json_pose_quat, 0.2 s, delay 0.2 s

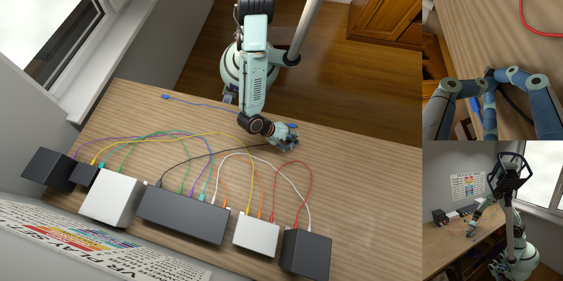R 354 284 809, -22 71 -66, 19 -64 -75, 5, tips 0 -2 138, 14 2 144, -14 2 144. Base. Camera 796 126 1649, -38 -18 -91, -31 95 -6
{"arm": {"position": [0.354, 0.284, 0.809], "rotation": [0.405, -0.902, -0.133, 0.063], "gripper": 0.005, "thumb": [0.000, -0.002, 0.138], "index": [0.014, 0.002, 0.144], "middle": [-0.014, 0.002, 0.144]}, "base": [0.000, 0.000, 0.000]}

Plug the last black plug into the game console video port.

{"arm": {"position": [0.354, 0.284, 0.830], "gripper": 0.017, "thumb": [0.000, 0.007, 0.132], "index": [-0.019, -0.010, 0.119], "middle": [0.019, -0.010, 0.119]}}
